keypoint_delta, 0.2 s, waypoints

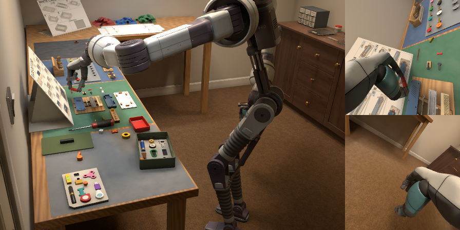R 501 1161 2207, 0 100 1, -8 -1 100, 60, tips 21 18 153, 30 98 155, 6 98 154. L -478 746 1760, -15 95 -28, 88 1 -47, 23, tips 22 -28 153, 22 -88 155, 9 -56 79. Base. Camera 1676, 1 45 89, 100 -2 0

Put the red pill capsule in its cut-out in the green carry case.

R500500500501500495500500504t501500500i500500500m500500500 L524501450509500506531500479t501491498i501509498m500500500 B500500500
